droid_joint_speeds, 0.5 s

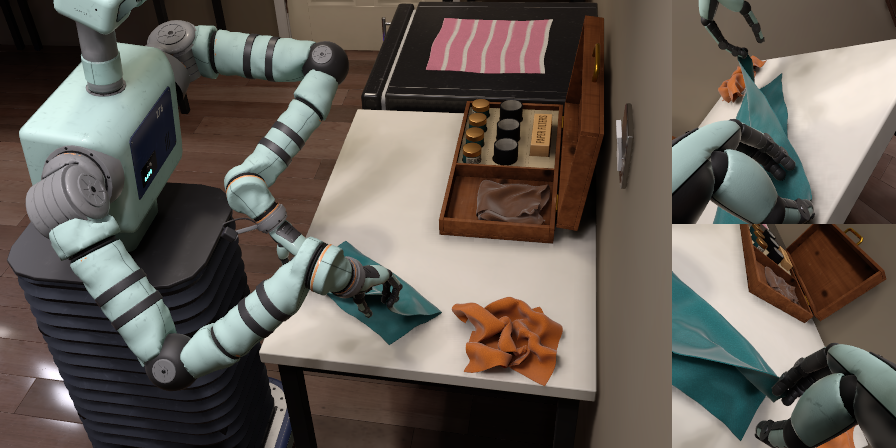R joints 36 27 -8 103 82 -101 14, 530 -163 87, 6 6 -100, 67 74 8, 26, tips 12 20 105, 18 59 105, 3 59 105. L joints 94 23 -106 123 59 -95 148, 353 -34 19, 4 -1 -100, -95 30 -4, 30, tips 12 -18 105, 18 -61 106, 3 -61 105. Torso joints 242. Base. Camera 773 -1150 1087, -23 75 -62, 97 21 -10

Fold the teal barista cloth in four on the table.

[0.00, 0.00, 0.00, 0.00, 0.00, 0.00, 0.00, 0.68, 0.000, 0.000, 0.000, 0.000, 0.000, 0.000, 0.000, 0.000, 0.000, -0.04, -0.02, -0.02, -0.03, -0.04, 0.00, 0.00, 0.62, 0.000, -0.002, 0.000, 0.000, 0.000, 0.000, 0.000, -0.002, 0.000, 0.000, 0.000, 0.000, 0.000]
